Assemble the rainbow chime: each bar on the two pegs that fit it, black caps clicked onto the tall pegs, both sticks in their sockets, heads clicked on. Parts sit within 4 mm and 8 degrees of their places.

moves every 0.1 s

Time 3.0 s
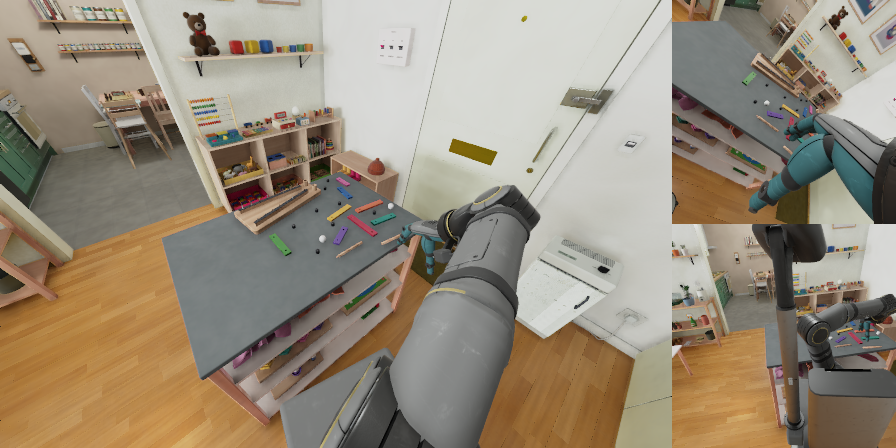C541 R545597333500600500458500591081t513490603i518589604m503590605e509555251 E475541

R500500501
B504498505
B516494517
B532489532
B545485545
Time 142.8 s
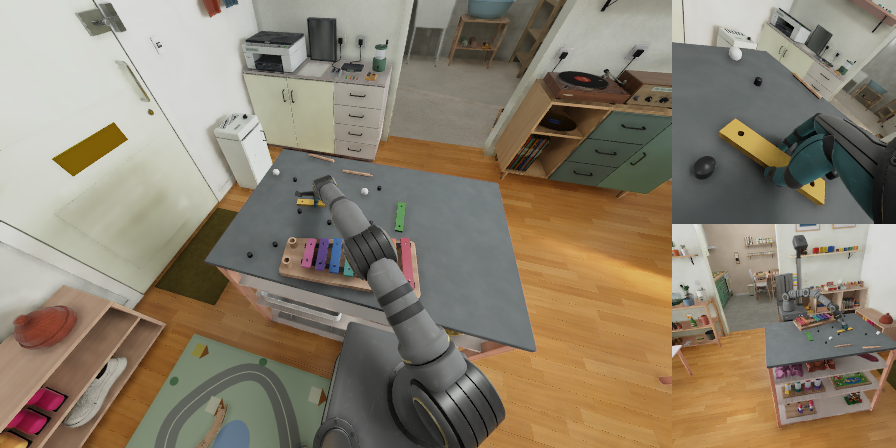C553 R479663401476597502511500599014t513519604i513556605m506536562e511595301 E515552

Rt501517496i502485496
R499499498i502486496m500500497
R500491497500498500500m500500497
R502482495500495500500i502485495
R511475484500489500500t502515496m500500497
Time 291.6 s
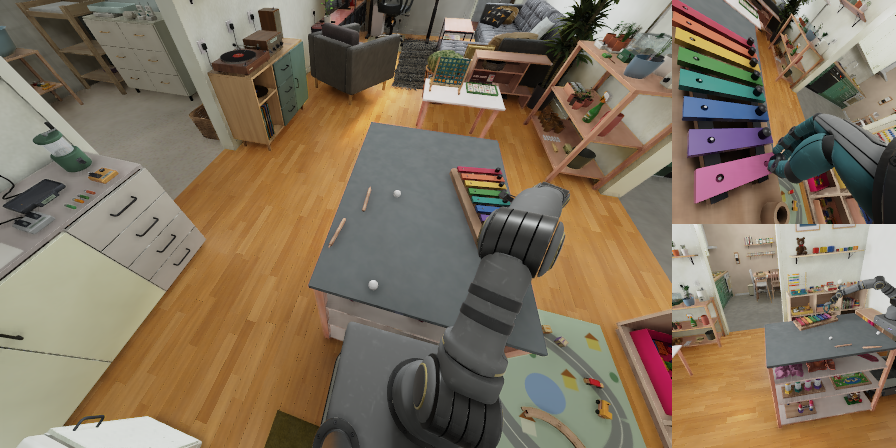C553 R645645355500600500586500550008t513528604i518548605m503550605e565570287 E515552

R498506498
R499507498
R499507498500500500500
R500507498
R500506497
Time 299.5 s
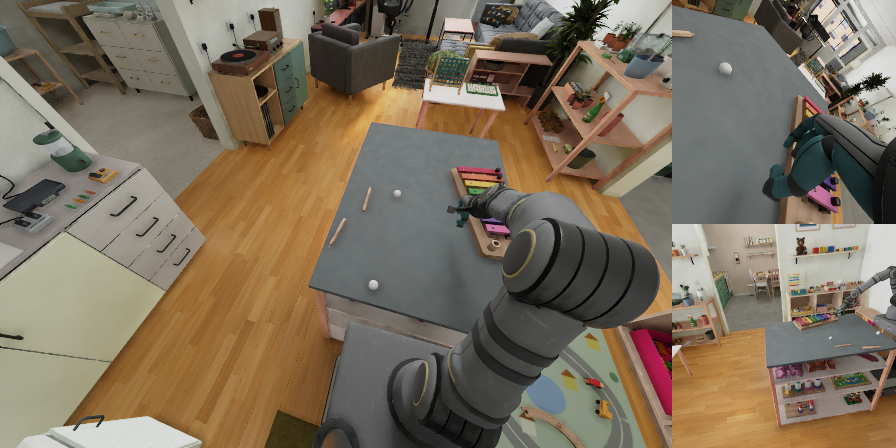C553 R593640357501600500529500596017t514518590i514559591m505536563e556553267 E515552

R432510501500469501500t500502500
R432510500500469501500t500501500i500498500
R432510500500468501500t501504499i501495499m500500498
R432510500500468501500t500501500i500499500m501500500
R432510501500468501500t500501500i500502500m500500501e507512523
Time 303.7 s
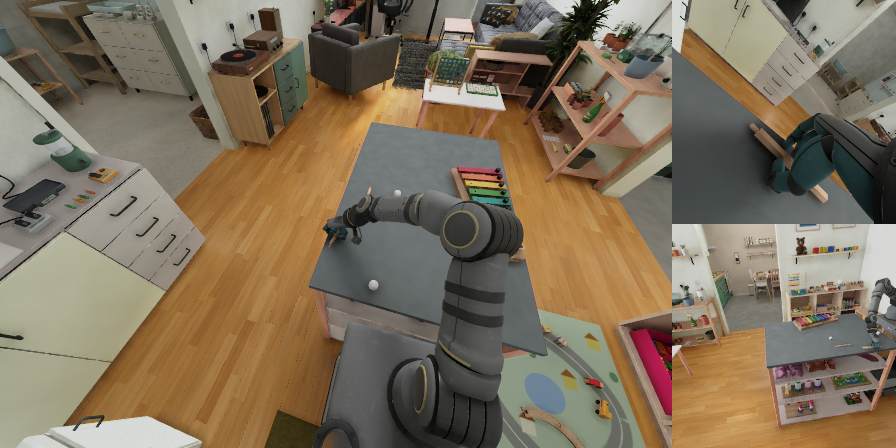C553 R499667359500600500410500543007t514525590i515554591m505536563e554571292 E515552

Rt500501500i500495500
Rt500502500i500495500
Rt500503500i500495500
Rt500500499i500499499
Rt501503498i501497498m500500498
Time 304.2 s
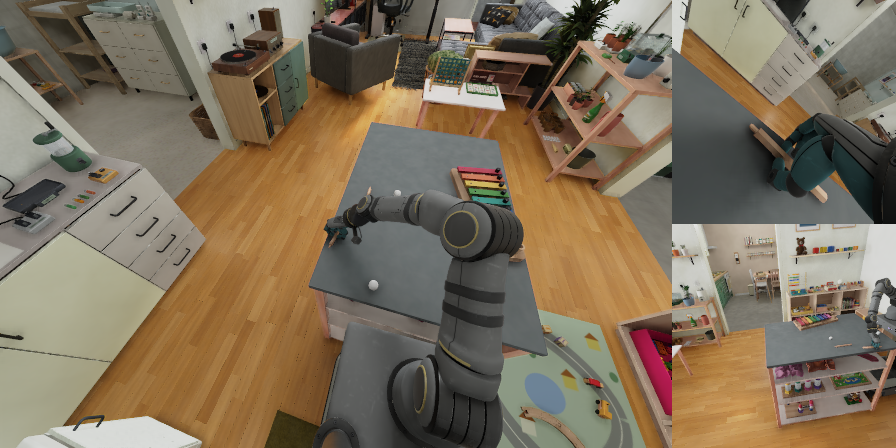C553 R499667359500600500410500543004t515526590i515549592m505536562e554571292 E515552

Rt500506497i501494496m500500497
hold
R500499498t500508497i501493497m500500497
R501494498t501508497
R502488498500501500500m500500497
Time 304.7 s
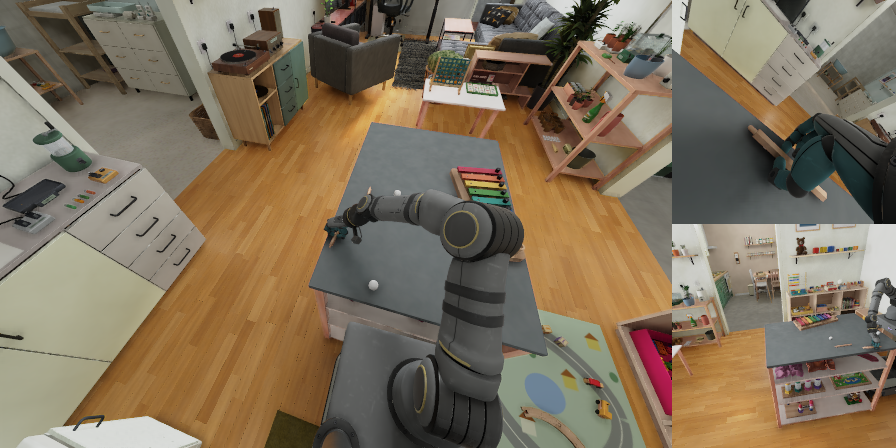C553 R499666359500600500410500543002t514528590i515547591m505536558e554571292 E515552

R508480498497504501500i501493497
R518474497494508503500m500500497
R536472496490513506500
R552473493488517508500
R564477492486521511500m500501498
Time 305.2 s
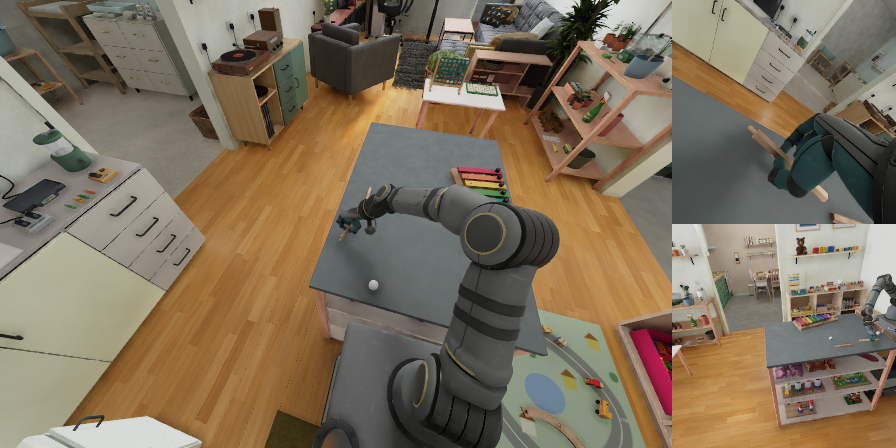C553 R512655358492599489418500557002t515528590i515547592m505536555e557565285 E515552

R569481491485522512500
R571483491485523514500e527505493
R571484491485524515500
R571485490486525517500
R572485490487526518500
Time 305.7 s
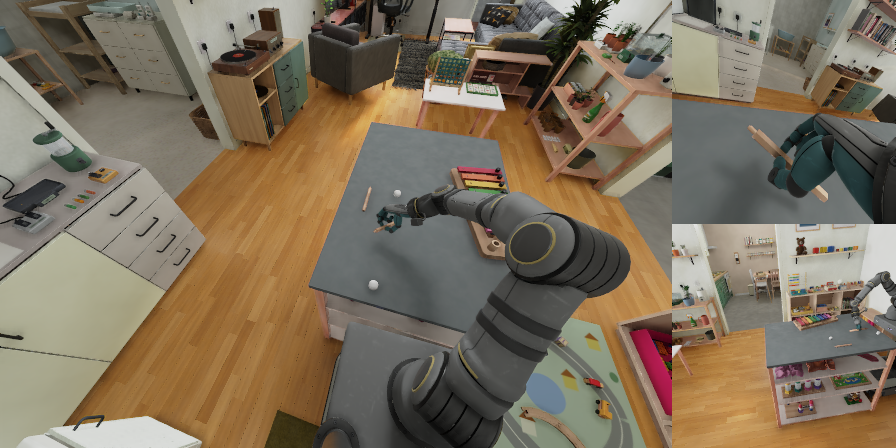C553 R541648354464590475443500582002t515528590i515547592m505537553e568562277 E515552

R572486489489526520500
R572486489490527521500
R572486488492527522500
R571486487493527522500
R571486487495526523500
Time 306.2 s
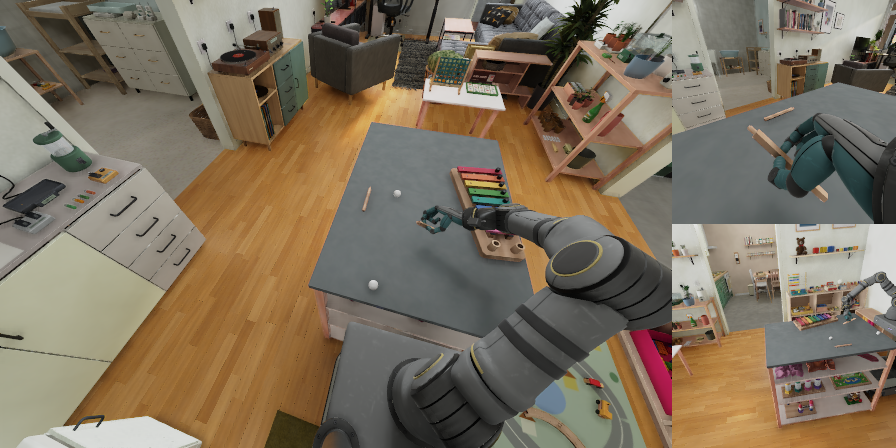C553 R571641350430570486480500598002t515528590i515547592m505537553e580565269 E515552

R570487487497526523500
R570487487499527523500
R569487487501527523500
R569487486503526523500
R568487486504525522500
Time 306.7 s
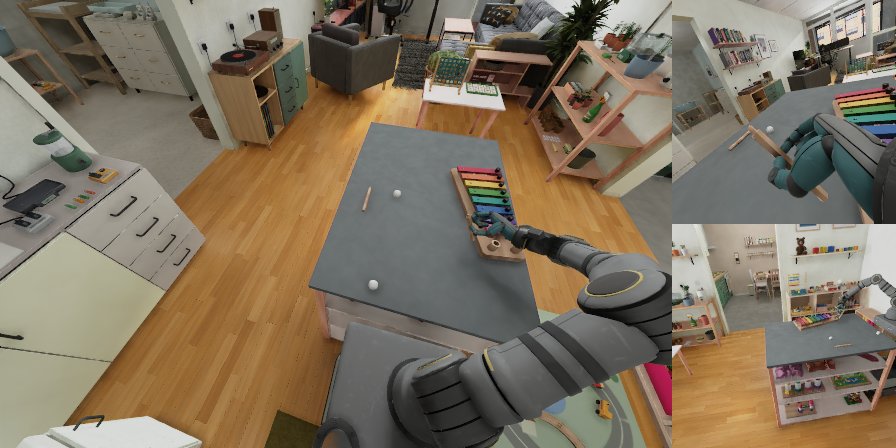C553 R601634346411542518519500598002t515528590i515547592m505537553e592572261 E515552

R568487486505525521500
R567487487507525519500
R566488487508524518500
R565489487509522517500
R559493488509519515500
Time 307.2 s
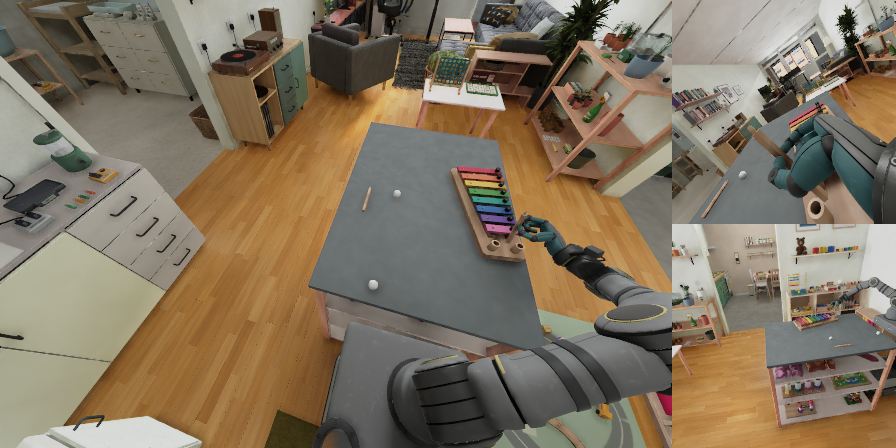C553 R630628342415513551552500585002t515528590i515547592m505537553e600581254 E515552

R551497490508517512500
R536505493506513508500
R521510495504508505500
R508510497502504503500i502492495
hold
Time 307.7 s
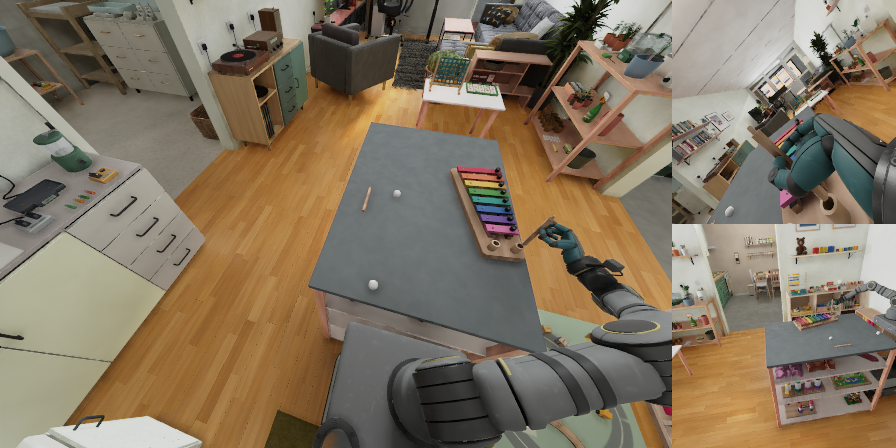C553 R643630341423501564564500577002t515528590i516547592m505537553e605590252 E515552

R499501498500501500500
R498500498
hold
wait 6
R497501499
Rt502507498
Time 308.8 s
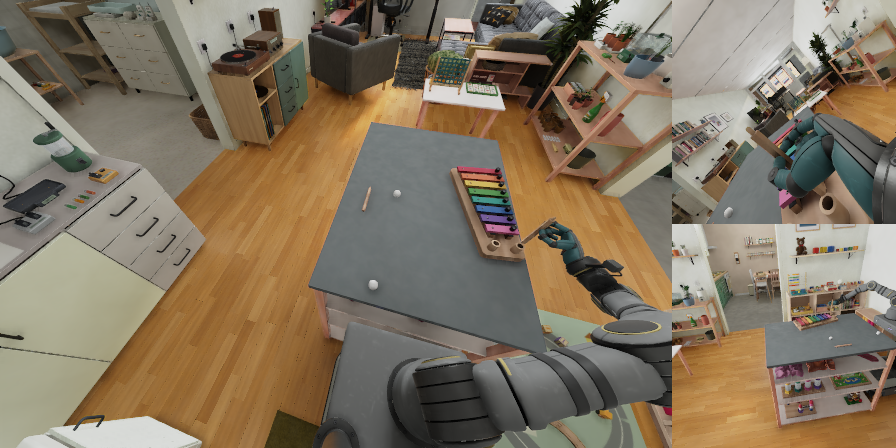C553 R643630341423501564564500577002t515528590i517547592m505537553e605590251 E515552

hold
hold
hold
R498502498496500504500
R499504498492500507500
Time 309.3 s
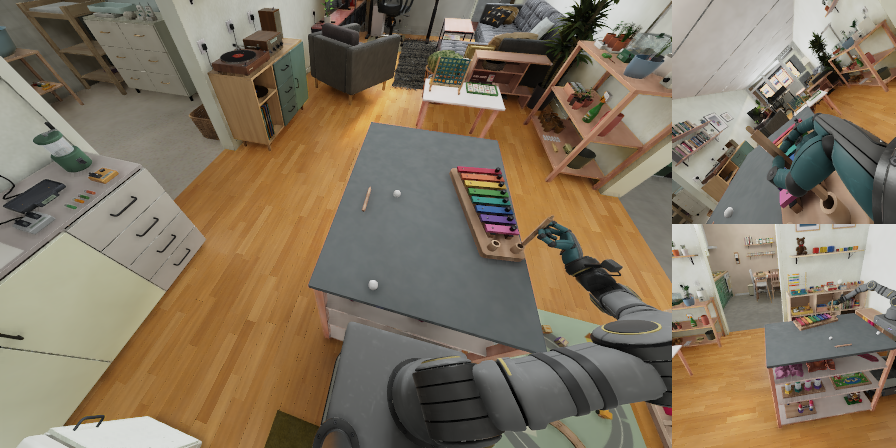C553 R643630341423501564564502577002t516528591i517547592m505537553e605590251 E515552

R499506499492500506500
R499506499
R499507498
R498508498
R498508498
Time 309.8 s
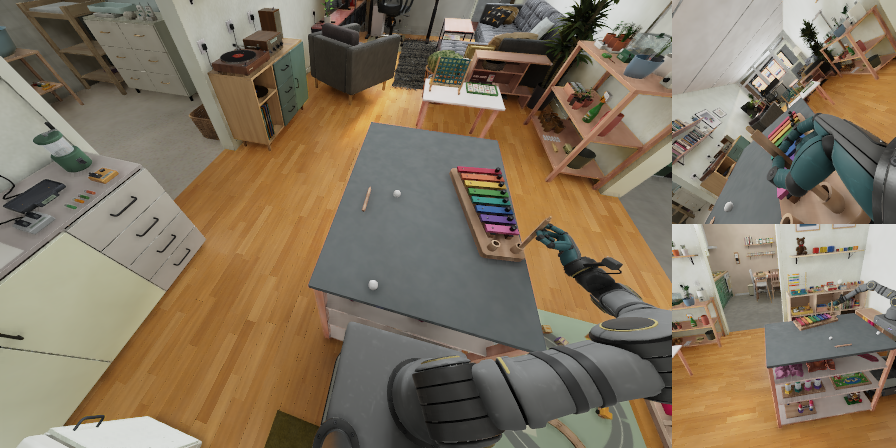C553 R643633341423501564564510576002t516528591i517547592m505537553e604590252 E515552

R498508498
hold
hold
hold
hold
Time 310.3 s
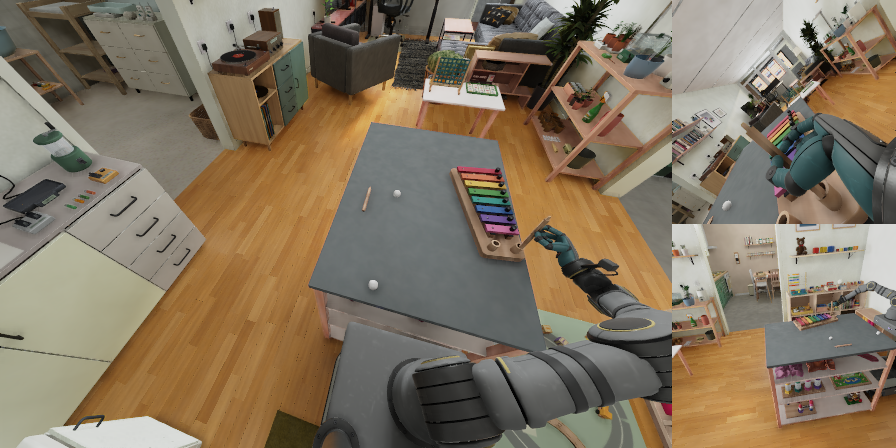C553 R643634341423501564564510576002t517528591i517547592m505537553e605591253 E515552

hold
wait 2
R498499498
R499497498501500500500
R500497499505500500500
R500497499508500501500
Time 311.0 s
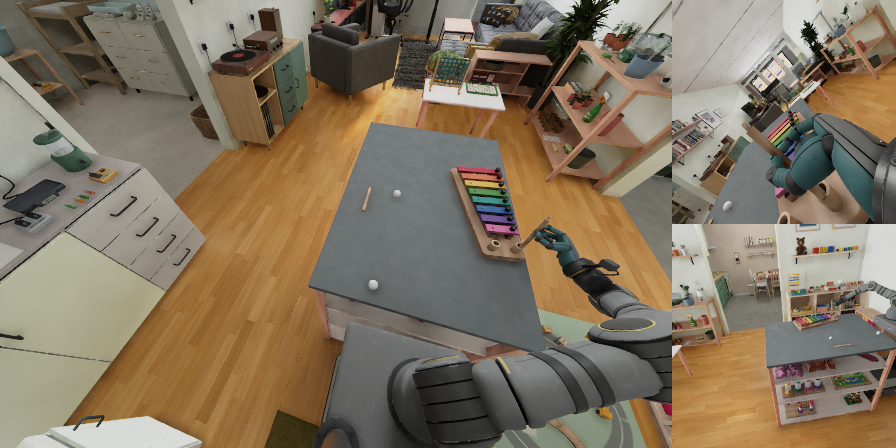C553 R643633341423500564564509576002t517528591i517547591m505537553e605591252 E515552

R500500499507500501500
R499502498
R499504498
R498506498
R498507498
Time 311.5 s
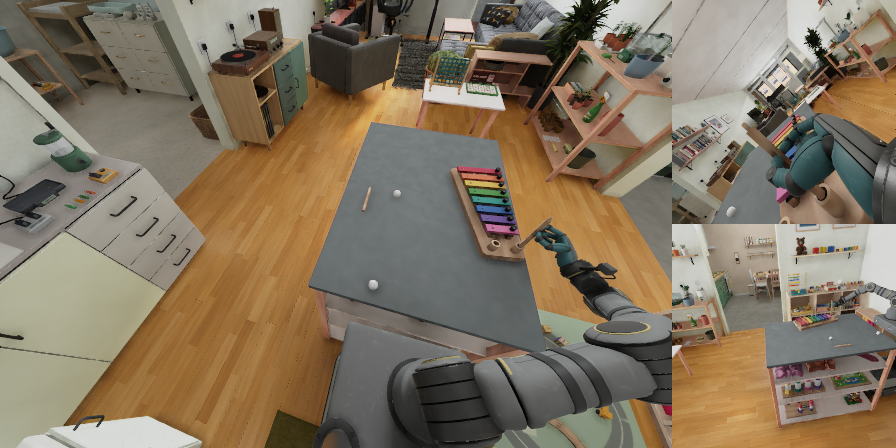C553 R644634341423496564564505577002t517528591i517547591m505537553e606594252 E515552

R498508498
hold
hold
hold
hold
R498504499
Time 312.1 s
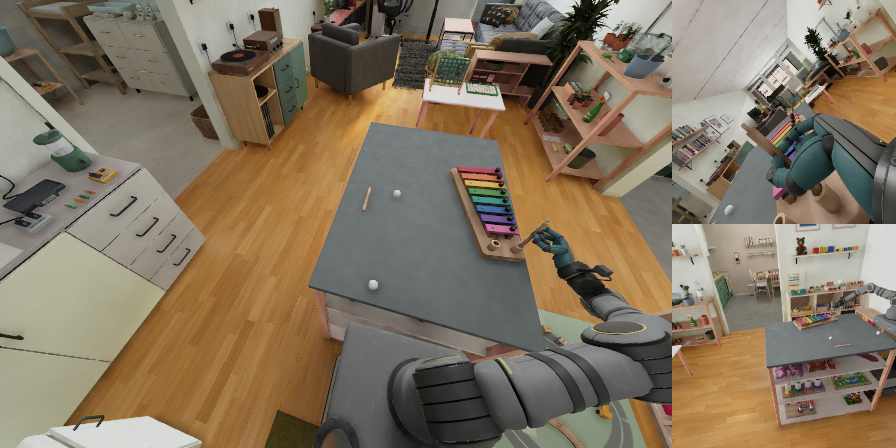C553 R644636341423496564564505577002t517528591i517547591m505537553e606595252 E515552

R498509499
R498512499
R498512498
R498510498
R498509498t500508495i500493496
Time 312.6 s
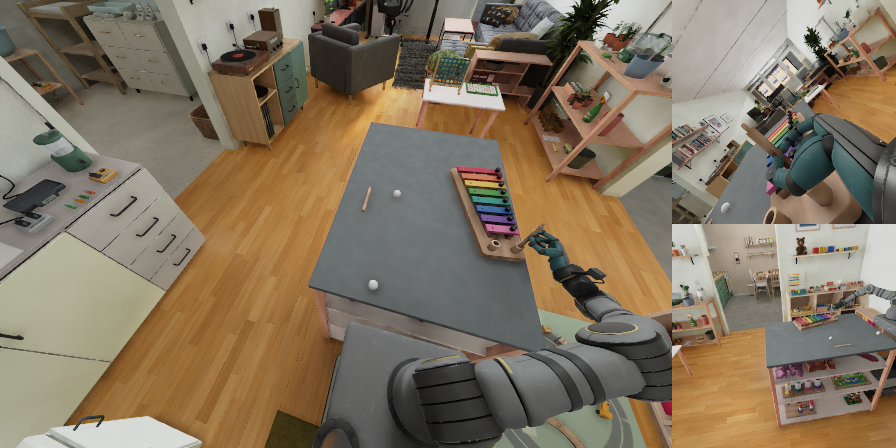C553 R644641341423496564564505577002t517528591i517547591m505537553e607598253 E515552

hold
hold
hold
R498500499
hold
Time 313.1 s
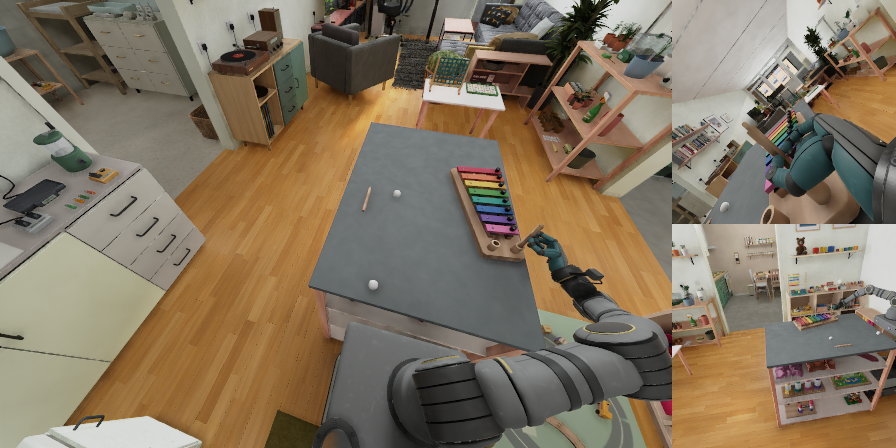C553 R644641341423496564564505577002t517528590i515547592m505537553e607599253 E515552

hold
Rt499507497
hold
hold
hold
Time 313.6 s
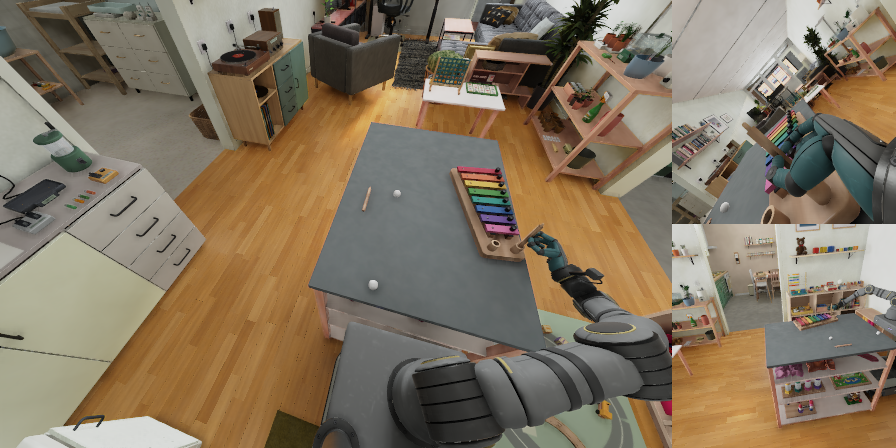C553 R644641341423496564564505577002t516528590i515547592m505537553e607599253 E515552

hold
hold
Rt500503499i501497498
Rt500499500i500501500
hold
Rt500498500i500502500
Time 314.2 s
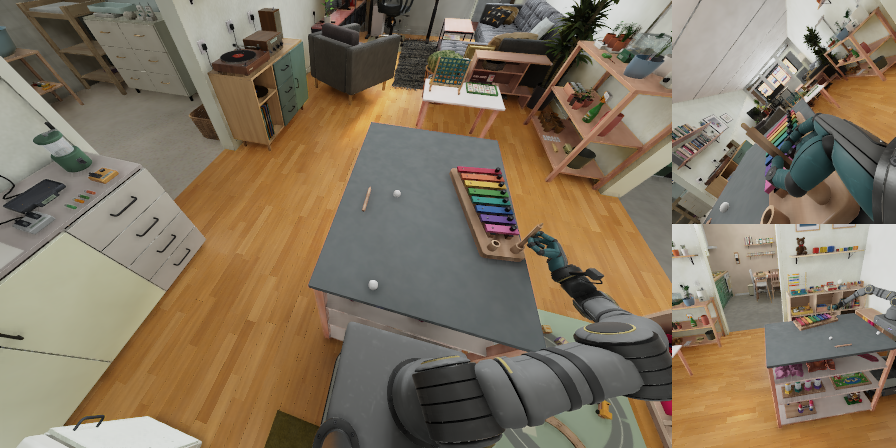C553 R644641341423496564564505577004t517527591i515548592m505537553e607599253 E515552

Rt500497500i500502500
Rt500496500i499504500
Rt498492501i498510500m500499504
Rt498492500i499511500m500499506
Rt498495500m500499506
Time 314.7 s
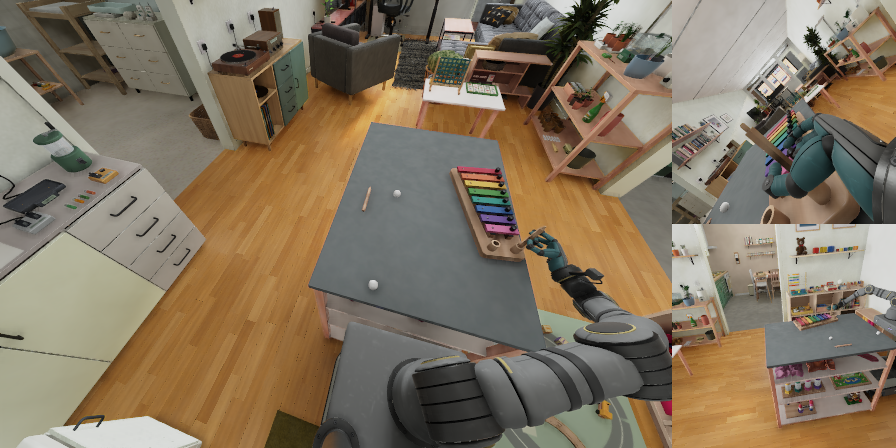C553 R644641341423496564564505577017t515518591i514559592m505536558e607599253 E515552

Rm500500505
hold
hold
R503500494m500500501
R511501487
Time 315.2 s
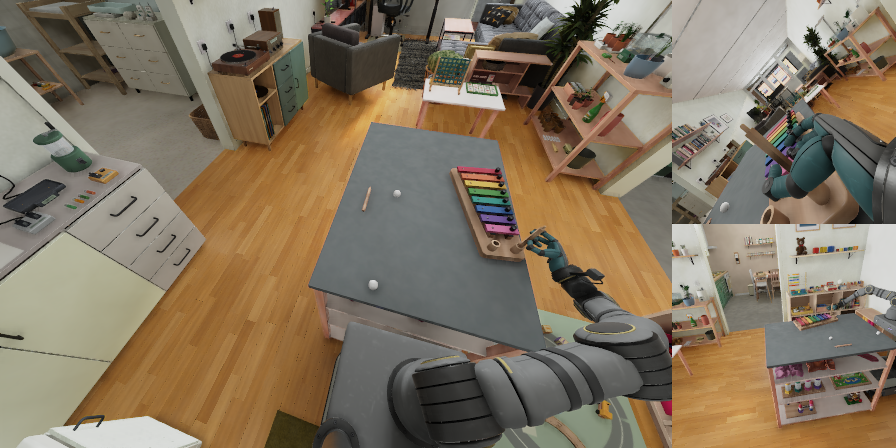C553 R644641340423496564564505577019t514518591i514561592m505536562e607599253 E515552

R515490484
R513471486
R507450491
R502437494
R499432497
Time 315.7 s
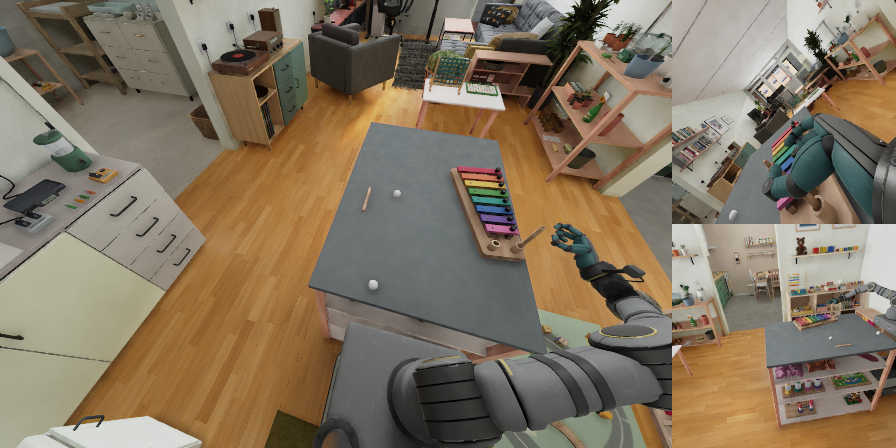C553 R649625336423496564564505577019t514518591i514561592m505536562e606593251 E515552

R498430498
R498435498501500500500
R498443498
R498460498
R498478498
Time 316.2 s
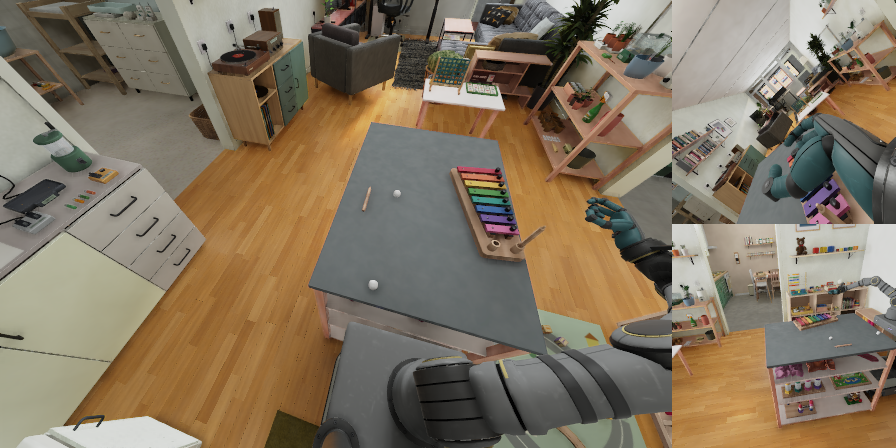C553 R649601336423496564564505577019t514518591i514561592m505536562e600580249 E515552

R498492498
hold
hold
hold
B498505499
B492517497
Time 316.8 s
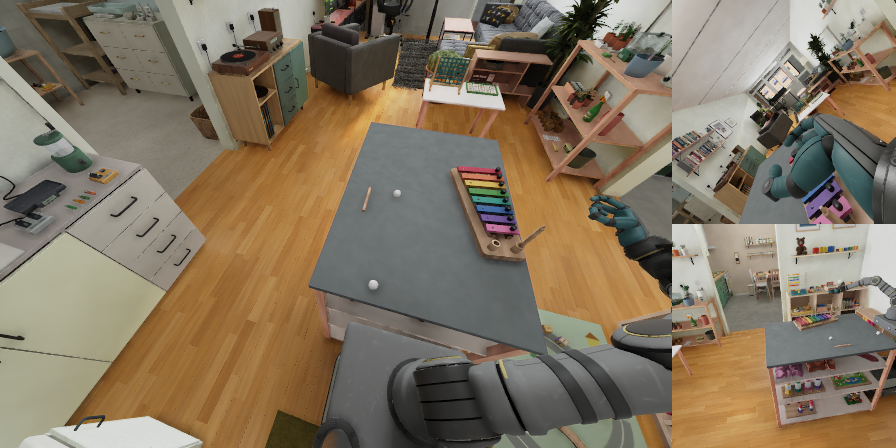C553 R649600336423495564564505577019t514518591i514561592m505536562e600579249 E515552

B486531495
B483538494
B485535495
B490522497
B496511499
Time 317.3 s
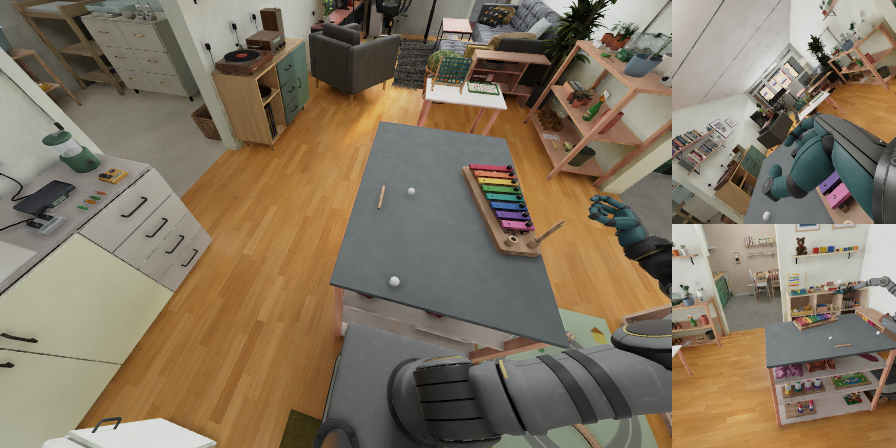C553 R649599336423496564564504577019t514518591i514561592m505536562e602579249 E515552

B499511500
B499523500
B498538499
B497550499
B496558499
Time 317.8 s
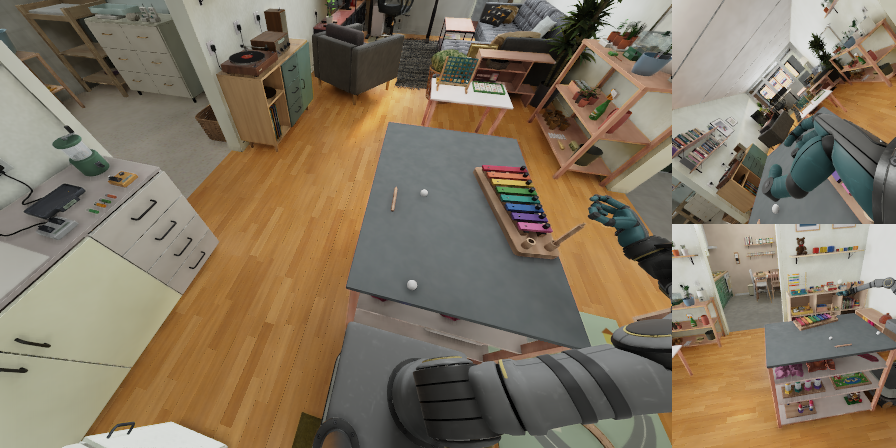C553 R649600336423496564564505577019t514518591i514561592m505536562e602579248 E515552

B495564499
B495567499
B496567500
B496563500
B496558499
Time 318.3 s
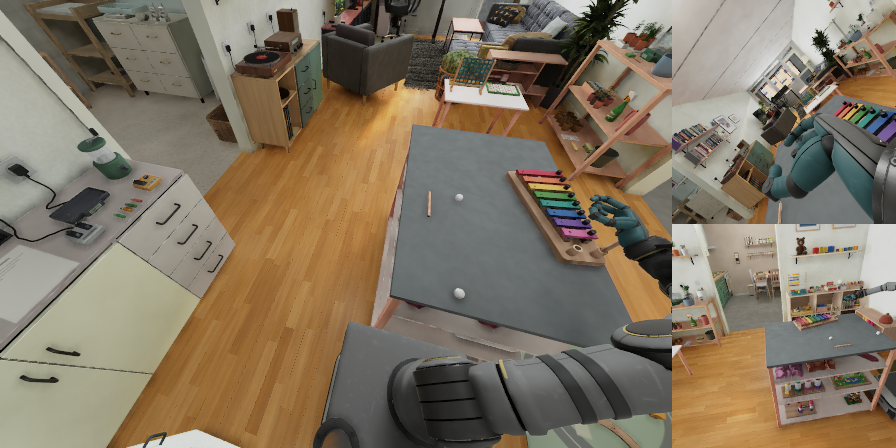C553 R649599336423496564564505577019t514518591i514561592m505536562e603579248 E515552

B497549499
B498539500
B498526500
B499513500
R509505502 B500504496
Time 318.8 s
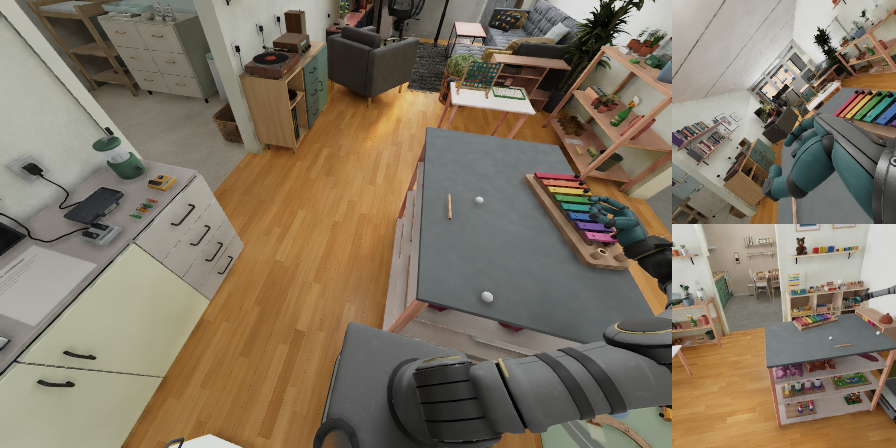C553 R653599338423496564564505577019t514518591i514561592m505536562e606581252 E515552

B500504489
B500510479
B501516470
B501521462
B502525453
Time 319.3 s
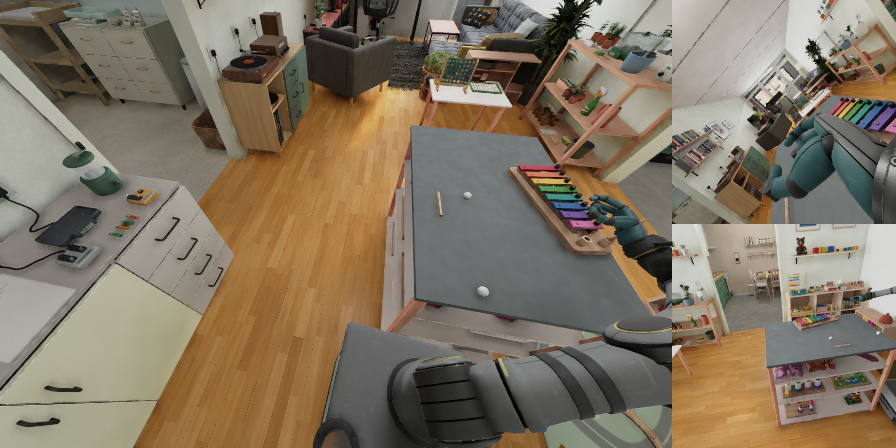C553 R652599339423496564564505577019t514517591i514561592m505536562e606581253 E515552

B502528445
B502532437
B502535431
B503538426
B504541421
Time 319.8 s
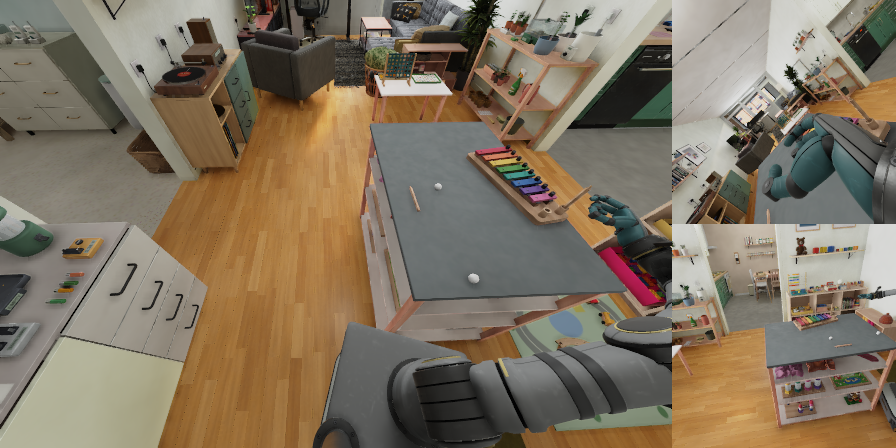C553 R652599339423496564564504577019t514517591i514561592m505536562e607581254 E515552

B504543417
B504544415
B504544414
B505544414
B505544414
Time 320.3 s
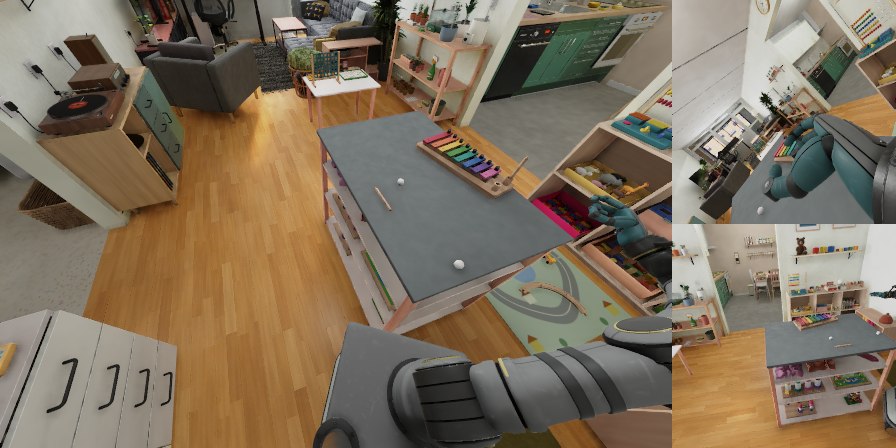C553 R652599339423496564564504577019t514517591i514561592m505536562e607581254 E515552

B504543416
B503541419
B504539423
B504537428
B503534434
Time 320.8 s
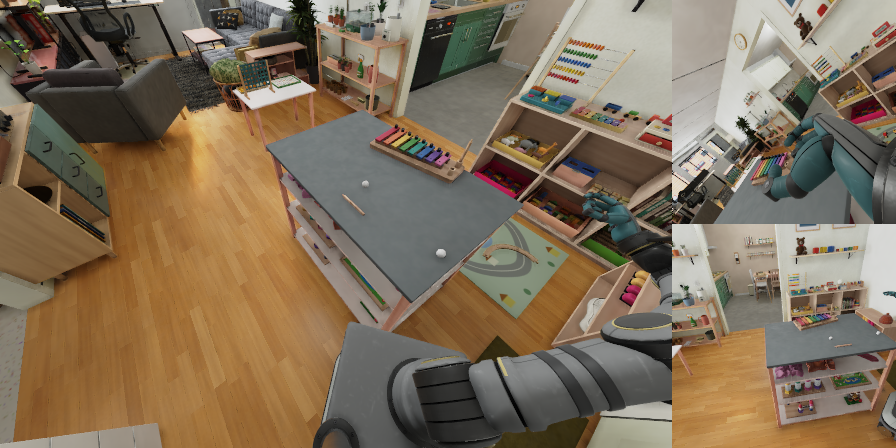C552 R650599342423496564564504577019t514517591i514561592m505536562e604581259 E515552

B502531441
B502527448
B501522456
B501518465
B501513474
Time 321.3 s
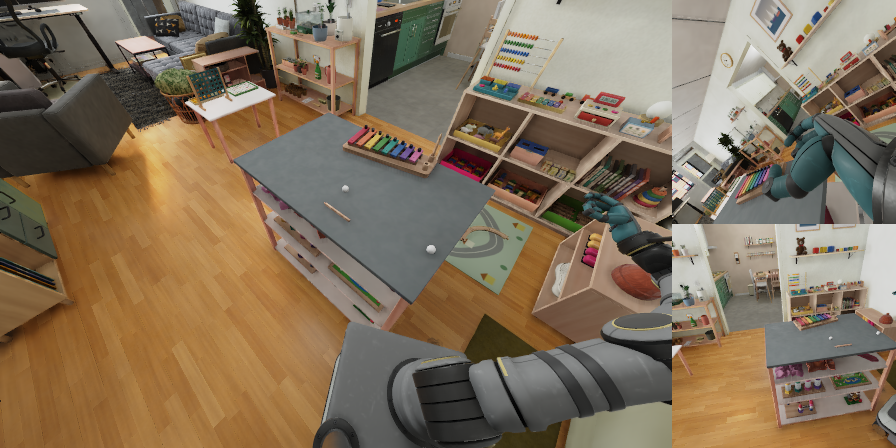C552 R651599342423496564564504577019t514517591i514561592m505536562e603581258 E515552

B500508484
B500503493
hold
hold
hold
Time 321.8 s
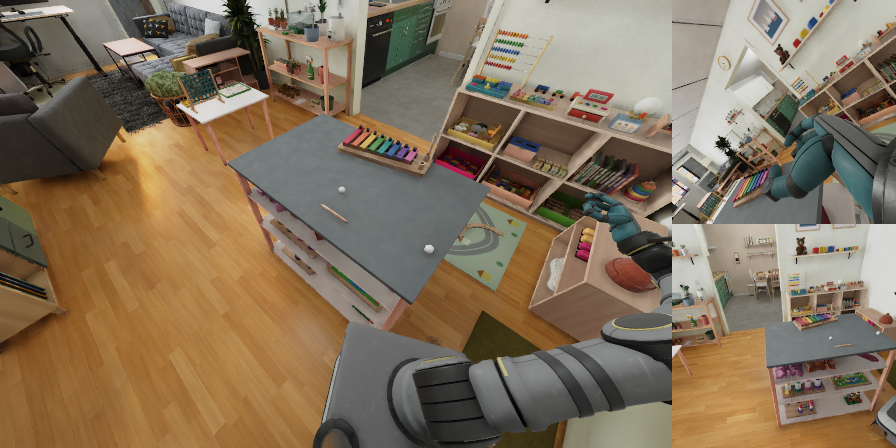C552 R651599342423496564564504577019t514517591i514561592m505536562e603581258 E515552

hold
R493493503496498500500t500503500i500497500
R484488506491496499500t500503499i500497499
R467491512484492499500t500502500i500498500
R452501517479489499500t500501499i500498499
R442512520474487500500t500504499i501495498m500500498
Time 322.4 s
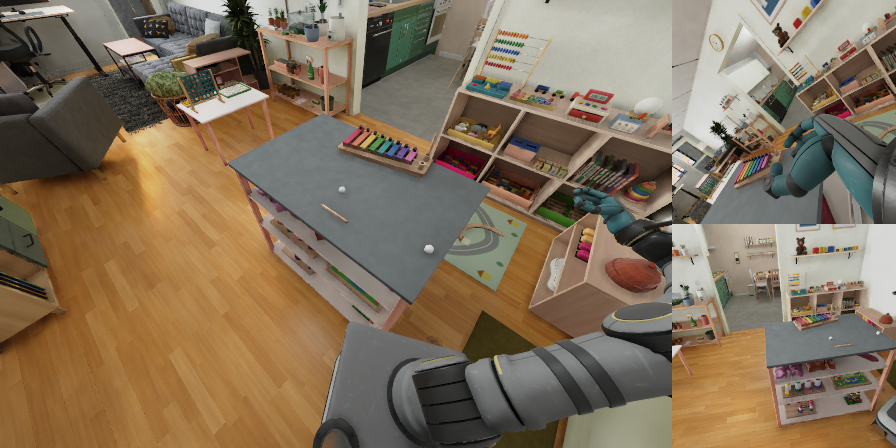C552 R641597345419505558558516580015t514520590i514558591m505536562e598574260 E515552

R438519521472487501500t500499500i500499500m500500501
R437521522470487500500t500500501i500501501m500500501
R437522522470487498500
R437522523470488495500
R437523523471488493500
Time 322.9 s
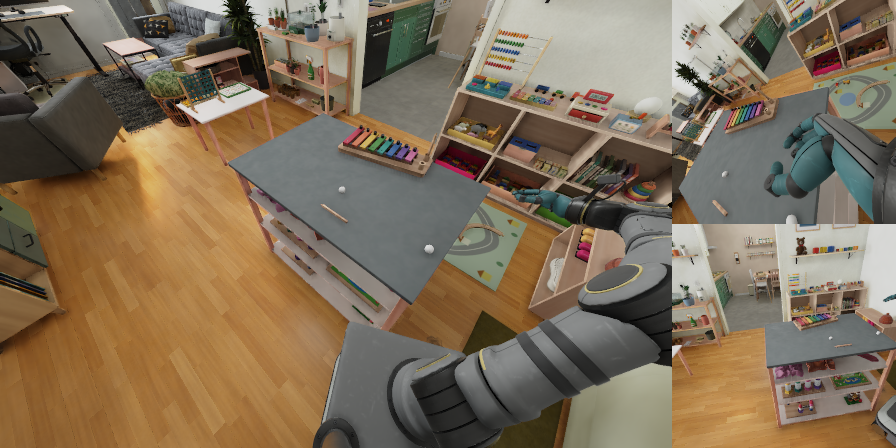C552 R614607354410526534543550575013t514521591i514558592m505536562e587565268 E515552

R436523523472489490500
R436522523474489488500
R436522522476489485500
R436522522478490483500
R435522522480490481500
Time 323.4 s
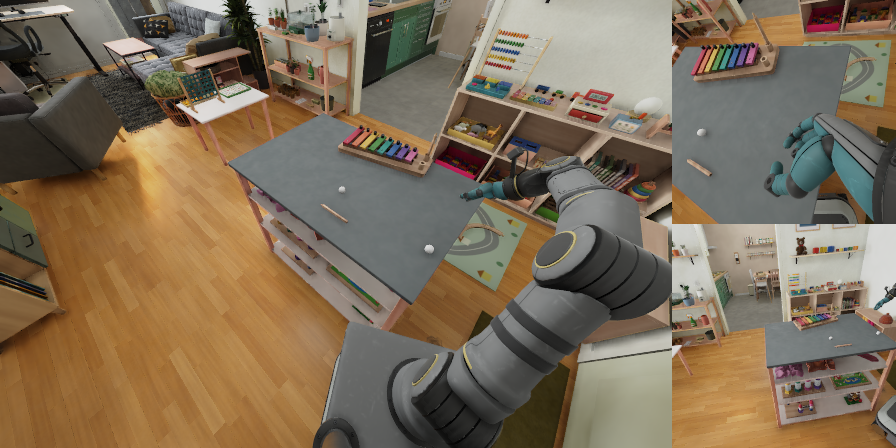C552 R587618363414550505543569559013t514521591i514558592m505536562e575561279 E515552

R434522522482491480500
R434522522486491478500
R434523522489492477500
R434523522492492476500
R434522522495492476500
